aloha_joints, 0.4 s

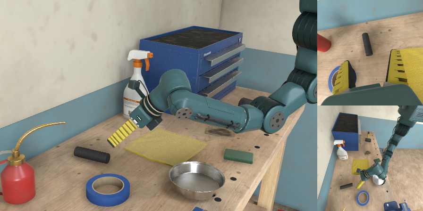R joints -56 -1 49 62 -29 -81 -136, 425 334 918, 65 10 -75, 15 -99 0, 92. Torso joints 276. Base. Camera -126 1119 1386, 45 -82 -36, -86 -50 6
[-0.977, -0.019, 0.859, 1.081, -0.514, -1.412, -2.370, 1.00, 0.276, 0.000, 0.000, 0.000]

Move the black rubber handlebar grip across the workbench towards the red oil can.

done
